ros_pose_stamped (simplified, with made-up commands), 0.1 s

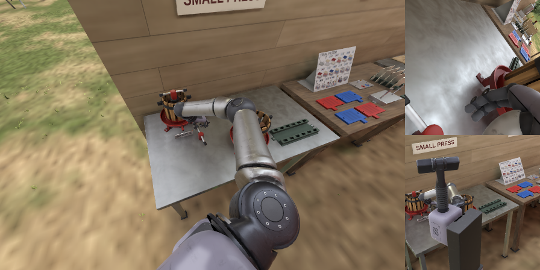R 518 -376 118, 0 0 -100, -28 -96 0, 46, tips 13 10 105, 20 69 106, 5 69 105, -8 33 55. Base. Head -40 52. Camera 109 -51 713, 47 -39 -79, -64 -77 0
pose: {position: {x: 0.5178, y: -0.3759, z: 0.1183}, orientation: {x: -0.990, y: 0.143, z: 0.002, w: 0.001}}
gripper: {position: 0.0459}
thumb: {thumb_x: 0.0126, thumb_y: 0.0103, thumb_z: 0.1046}
index: {index_x: 0.0198, index_y: 0.0689, index_z: 0.1056}
middle: {middle_x: 0.0050, middle_y: 0.0688, middle_z: 0.1052}
ring: {ring_x: -0.0084, ring_y: 0.0334, ring_z: 0.0552}
base: {forward: 0.0000, left: 0.0000, turn_left: 0.000}
head: {pan: -0.697, tilt: 0.909}

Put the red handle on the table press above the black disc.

pose: {position: {x: 0.5176, y: -0.3798, z: 0.0971}, orientation: {x: -0.987, y: 0.158, z: 0.000, w: 0.000}}
gripper: {position: 0.0467}
thumb: {thumb_x: 0.0126, thumb_y: 0.0092, thumb_z: 0.1046}
index: {index_x: 0.0198, index_y: 0.0691, index_z: 0.1056}
middle: {middle_x: 0.0050, middle_y: 0.0692, middle_z: 0.1046}
ring: {ring_x: -0.0084, ring_y: 0.0332, ring_z: 0.0553}
